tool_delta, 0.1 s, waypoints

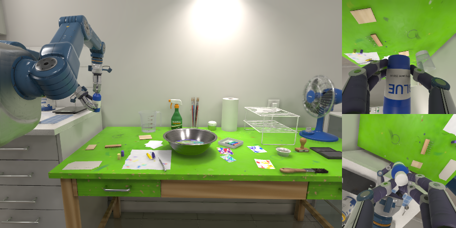R -438 97 1199, -14 99 8, 42 13 -90, 10, tips 0 -12 144, 12 23 146, -12 6 144. L -454 204 1210, 68 73 6, 3 -11 99, 39, tips 0 28 145, 12 -29 146, -12 -28 146. Camera 419, 0 20 98, 100 0 0

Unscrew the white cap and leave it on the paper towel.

R499502499503503451490t500524487i500460477m500503501 L499501500499500501486t500466484i500528490m500527490
